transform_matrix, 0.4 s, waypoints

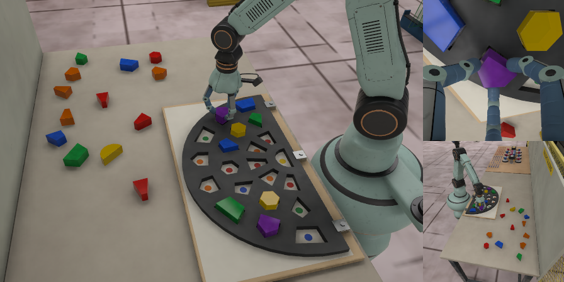R 319 -239 56, 1 -1 -100, 77 63 0, 39, tips 0 -27 146, 24 14 146, -24 14 146. Base. Camera 576 585 742, -19 -70 -69, -97 24 2
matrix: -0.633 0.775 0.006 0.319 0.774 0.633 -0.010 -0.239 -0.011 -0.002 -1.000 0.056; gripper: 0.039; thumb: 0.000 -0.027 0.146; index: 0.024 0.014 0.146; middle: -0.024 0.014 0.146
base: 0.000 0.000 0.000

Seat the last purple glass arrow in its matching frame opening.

matrix: -0.633 0.774 0.006 0.318 0.774 0.633 -0.010 -0.239 -0.011 -0.002 -1.000 0.045; gripper: 0.024; thumb: 0.000 -0.019 0.144; index: 0.015 0.009 0.143; middle: -0.013 0.008 0.142
